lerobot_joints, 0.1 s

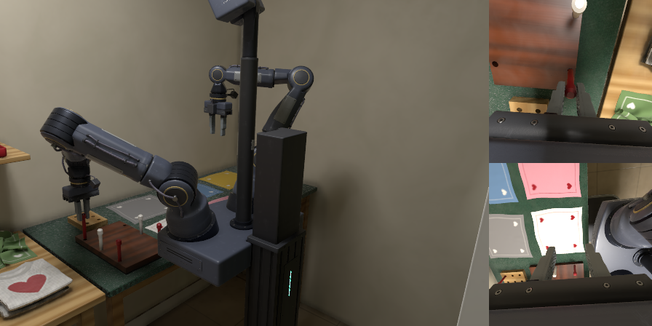R joints -42 -13 -10 112 -19 92 -55, 263 -185 403, 0 0 -100, -100 0 0, 45. L joints 39 46 44 97 -61 62 33, 485 279 119, 0 0 -100, 0 100 0, 17. Torso joints 572. Base. Camera -712 883 680, 59 -76 -27, -78 -62 4
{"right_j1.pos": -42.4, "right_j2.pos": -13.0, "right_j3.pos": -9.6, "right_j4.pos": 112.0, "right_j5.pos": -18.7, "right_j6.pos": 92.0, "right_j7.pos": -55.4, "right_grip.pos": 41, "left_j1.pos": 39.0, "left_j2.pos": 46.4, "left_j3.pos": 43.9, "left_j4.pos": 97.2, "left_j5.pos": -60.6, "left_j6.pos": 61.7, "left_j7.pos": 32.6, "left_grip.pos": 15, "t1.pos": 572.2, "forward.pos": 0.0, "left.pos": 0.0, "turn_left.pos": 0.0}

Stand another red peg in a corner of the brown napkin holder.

{"right_j1.pos": -42.4, "right_j2.pos": -13.0, "right_j3.pos": -9.6, "right_j4.pos": 112.0, "right_j5.pos": -18.7, "right_j6.pos": 92.0, "right_j7.pos": -55.4, "right_grip.pos": 41, "left_j1.pos": 38.8, "left_j2.pos": 46.9, "left_j3.pos": 43.6, "left_j4.pos": 96.8, "left_j5.pos": -60.8, "left_j6.pos": 61.6, "left_j7.pos": 32.6, "left_grip.pos": 0, "t1.pos": 572.2, "forward.pos": 0.0, "left.pos": 0.1, "turn_left.pos": 0.0}
